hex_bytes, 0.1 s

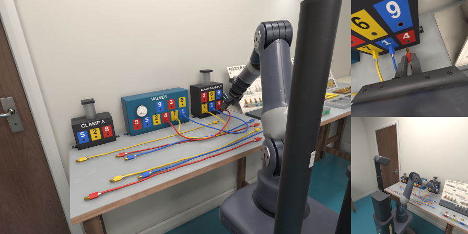R 255 339 1090, -30 76 57, 89 0 46, 13. Base. Camera 398, -2 33 94, 100 7 0

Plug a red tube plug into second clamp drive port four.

81481180B7F97F47FBFFF800800800
